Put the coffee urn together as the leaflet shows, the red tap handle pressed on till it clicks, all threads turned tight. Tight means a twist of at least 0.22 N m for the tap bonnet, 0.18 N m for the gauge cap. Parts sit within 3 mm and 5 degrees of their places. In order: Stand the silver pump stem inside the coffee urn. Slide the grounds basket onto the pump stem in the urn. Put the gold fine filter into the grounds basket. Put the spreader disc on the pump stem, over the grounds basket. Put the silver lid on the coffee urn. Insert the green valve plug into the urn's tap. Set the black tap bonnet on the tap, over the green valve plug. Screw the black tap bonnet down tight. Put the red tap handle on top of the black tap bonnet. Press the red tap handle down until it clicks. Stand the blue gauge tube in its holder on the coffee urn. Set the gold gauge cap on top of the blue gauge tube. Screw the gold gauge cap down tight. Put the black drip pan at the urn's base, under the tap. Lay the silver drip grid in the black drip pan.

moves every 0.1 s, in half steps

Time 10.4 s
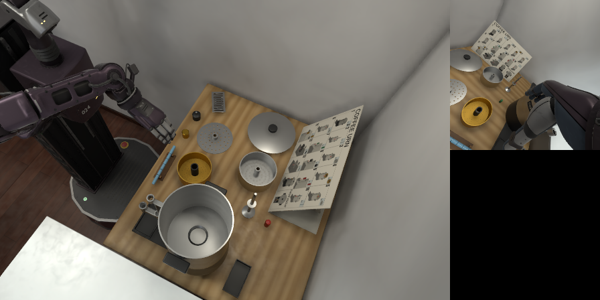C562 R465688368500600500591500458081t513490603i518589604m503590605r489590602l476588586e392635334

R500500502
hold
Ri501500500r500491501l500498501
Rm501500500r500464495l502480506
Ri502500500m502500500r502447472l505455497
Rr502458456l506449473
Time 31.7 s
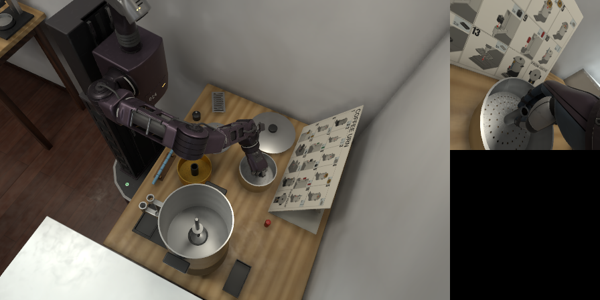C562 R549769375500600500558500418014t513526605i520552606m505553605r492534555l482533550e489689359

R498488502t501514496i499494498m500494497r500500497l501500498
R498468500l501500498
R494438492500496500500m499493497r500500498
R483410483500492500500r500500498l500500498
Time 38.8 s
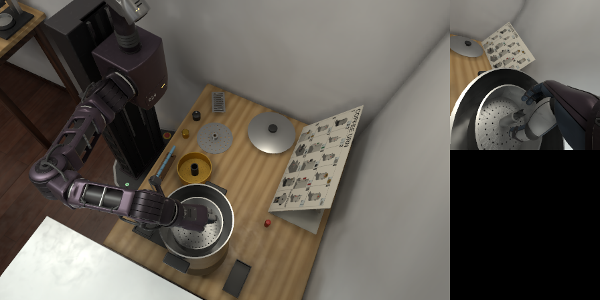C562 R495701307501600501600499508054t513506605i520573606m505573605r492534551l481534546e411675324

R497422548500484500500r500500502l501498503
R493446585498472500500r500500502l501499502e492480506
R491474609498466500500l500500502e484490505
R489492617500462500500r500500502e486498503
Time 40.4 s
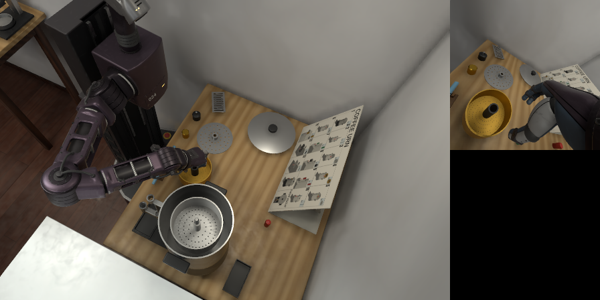C562 R489742366500600500573500569056t513505604i520574605m505573605r492533555l482533550e414683322

R495600552500484500500e546538491
R495594550500484500500
R497576542500486500500
R498556530500490500500e530536498
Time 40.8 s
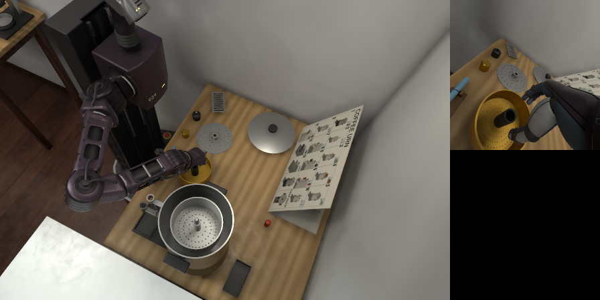C562 R488759375500600500565500576056t513505604i520574605m505573605r492533555l482533550e424690321

R497532518e512528499
R499516510500498500500
hold
hold
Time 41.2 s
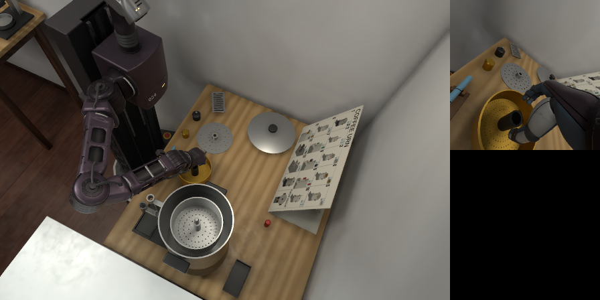C562 R488763377500600500564500577056t513505604i520574605m505573605r492533555l482533550e427693320

hold
hold
hold
R500500500
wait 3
R502516498t500506500i500495500m500495500
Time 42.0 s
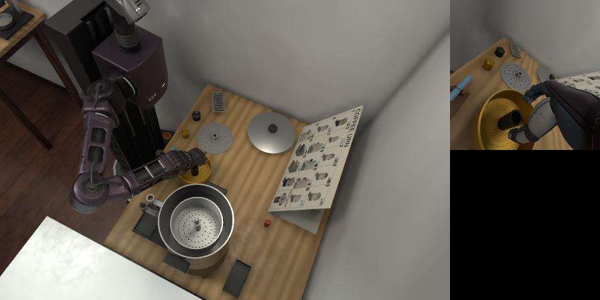C562 R488763376500600500564500577056t513505604i520574605m505573605r492533555l482533550e426693320

R502532496500500498500
R502540498t500506500i500495500m500495500
R500536500t500505500i500495500m500495500
R500522502t500504500i500495500m500495500
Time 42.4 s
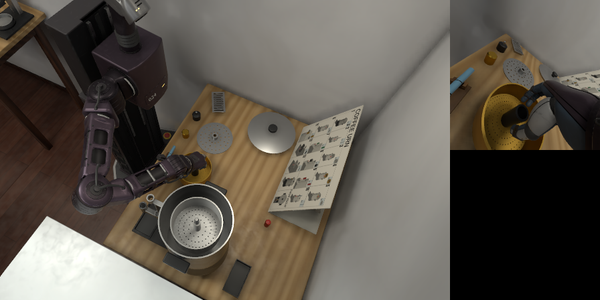C562 R488770375500600500564500577043t513512604i520568605m505567605r492533555l482533550e428697320

R500508502t500504500i500495500m500495500
Rt500504500i500495500m500495500
Rt500504500i500495500m500495500
Rt500503500i500495500m500495500
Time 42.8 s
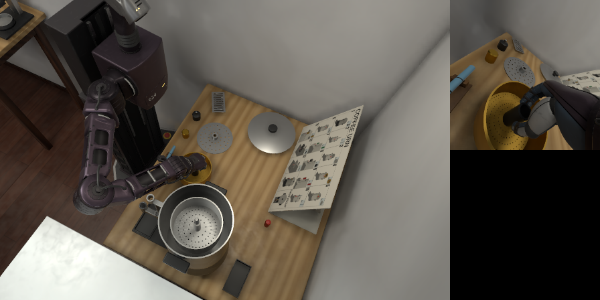C562 R488771375500600500564500577032t513517604i520561605m505561605r492533555l482533550e428697320

Rt500503500i500495500m500495500
Rt500503500i500495500m500495500
Rt500504500i500494500m500495500
Rt500503499i500498499m500498499
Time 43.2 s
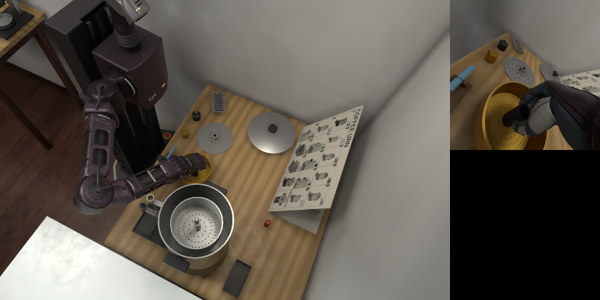C562 R488771375500600500564499577025t513518605i520556606m505556606r492533555l482533550e428697320

Rt501510498i499496498m500496498r500501498l500500499
Rt501517496i499493498m500494497r500500497l501500498
R500490502t501518495i499492498m500493497
R500470502t501512497i499493498m500494498r500500498l501500498
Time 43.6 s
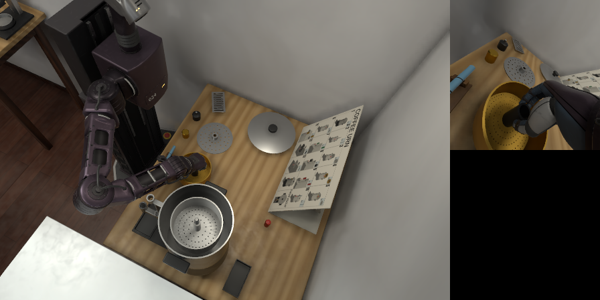C562 R488770375500600500564500577023t513520604i520556605m505555605r492534553l482533548e428697320

R500442496498502500500r500500498l500500498
R499416490498506500500r500500498
R501398482500508500500t501513497r500500498l500500498
R502390476500508500500t501515496i499492498m500493497r500500498e456456505
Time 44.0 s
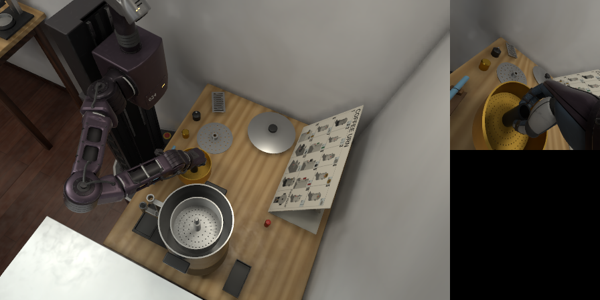C562 R488755373501600500566500575023t513520604i520556605m505555605r492534551l482533546e421691320

R504388474500508500500t501517496i499491498m500492497r500500498l500501498e462460506
R504388474500510502500t501518496r500501498e464464506
R504388472500510502500t501518495l500501498e468470506
R502388472500510500500e472470508
